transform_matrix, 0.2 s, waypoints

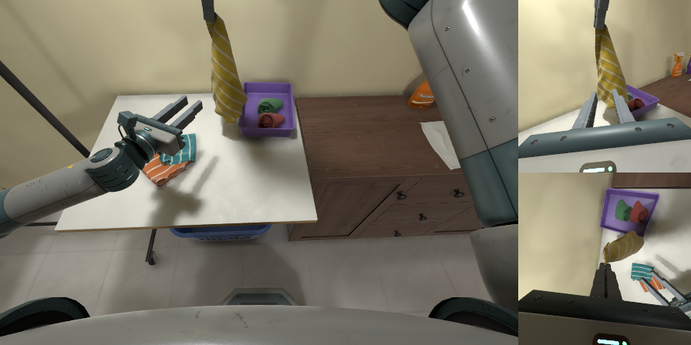R 733 120 1210, 42 15 -90, -90 -3 -43, 2. L 617 184 1040, 91 -41 -12, -41 -91 0, 36. Base. Head 0 56. Camera 127 2 1445, 56 0 -83, 0 -100 0
right matrix: 0.094 -0.903 0.419 0.733 -0.988 -0.034 0.148 0.120 -0.119 -0.428 -0.896 1.210; gripper: 0.002
left matrix: 0.111 -0.409 0.906 0.617 -0.051 -0.913 -0.406 0.184 0.993 -0.001 -0.122 1.040; gripper: 0.036
base: 0.000 0.000 0.000
head: 0.000 0.977

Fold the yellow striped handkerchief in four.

right matrix: 0.155 -0.903 0.400 0.732 -0.983 -0.101 0.152 0.118 -0.097 -0.416 -0.904 1.210; gripper: 0.000
left matrix: 0.112 -0.411 0.905 0.617 -0.051 -0.912 -0.408 0.184 0.992 -0.001 -0.123 1.041
head: 0.003 0.975
